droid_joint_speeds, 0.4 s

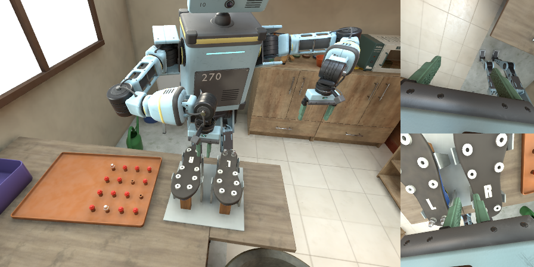R joints 88 37 -77 106 79 -98 86, 446 -164 189, -1 -1 -100, -34 -94 1, 25. L joints 131 68 -118 122 97 -83 40, 377 330 248, 0 1 -100, -20 -98 0, 100. Torso joints 494. Base. Camera 1040 -307 768, -77 17 -62, 20 98 1

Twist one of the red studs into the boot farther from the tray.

[0.00, 0.34, 0.04, -0.16, 0.04, 0.06, -1.20, 0.77, 0.00, 0.00, 0.00, 0.00, 0.00, 0.00, 0.00, 0.09, 0.000, 0.000, 0.000, 0.000]
